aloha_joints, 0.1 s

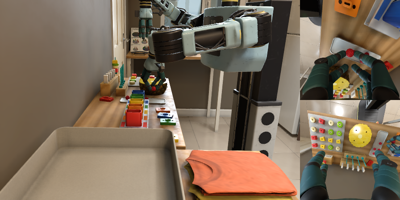R joints 155 88 -123 123 111 -115 -51, 327 -362 285, 0 0 -100, 0 100 0, 112, tips 19 -66 131, 19 66 131, -19 66 131, -19 -66 131. L joints 80 8 -89 108 -105 80 111, 331 -108 85, 5 -22 -97, 98 19 1, 15, tips 19 16 131, 19 -16 131, -19 -11 129, -19 11 130. Torso joints 702. Base. Camera 523 1014 367, -15 -94 -29, -99 16 1
[1.398, 0.142, -1.561, 1.885, -1.826, 1.399, 1.938, 0.14, 0.019, 0.016, 0.131, 0.019, -0.016, 0.131, -0.019, -0.011, 0.129, -0.019, 0.011, 0.130, 2.707, 1.531, -2.139, 2.142, 1.934, -2.015, -0.889, 1.00, 0.019, -0.066, 0.131, 0.019, 0.066, 0.131, -0.019, 0.066, 0.131, -0.019, -0.066, 0.131, 0.702, 0.000, 0.000, 0.000]

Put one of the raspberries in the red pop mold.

[1.454, 0.345, -1.495, 1.978, -1.691, 1.480, 1.731, 0.01, 0.019, 0.013, 0.130, 0.019, -0.012, 0.130, -0.019, -0.011, 0.129, -0.019, 0.012, 0.130, 2.707, 1.530, -2.139, 2.142, 1.934, -2.016, -0.888, 1.00, 0.019, -0.066, 0.131, 0.019, 0.066, 0.131, -0.019, 0.066, 0.131, -0.019, -0.066, 0.131, 0.702, 0.000, 0.000, 0.000]
